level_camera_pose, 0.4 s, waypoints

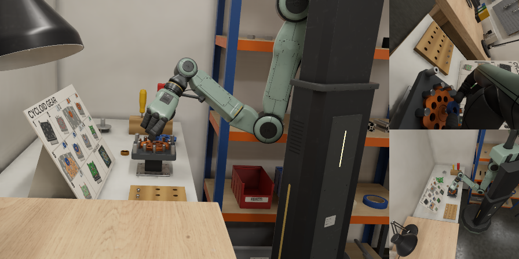R -113 375 1247, -36 93 9, -22 0 -97, 12, tips 23 34 129, 23 77 130, 8 52 81, -13 50 72. Base. Camera 487, 2 26 97, 100 -7 0
R472594562464593509478500403012t500500500i500500500m500500500r500500500 B500500500

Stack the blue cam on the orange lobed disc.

R472597562463592510477501403009t500503499i500498499
